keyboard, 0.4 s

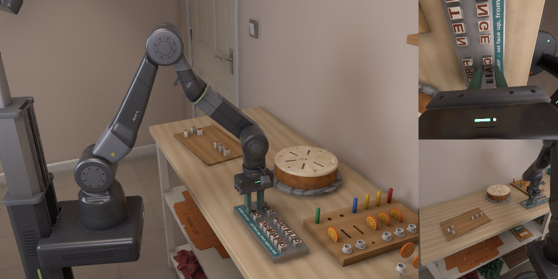R 108 755 1118, 0 100 0, -93 0 -36, 27. Base. Camera 802, -2 42 91, 100 4 0

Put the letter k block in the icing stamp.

> a25 r21 w67 q3
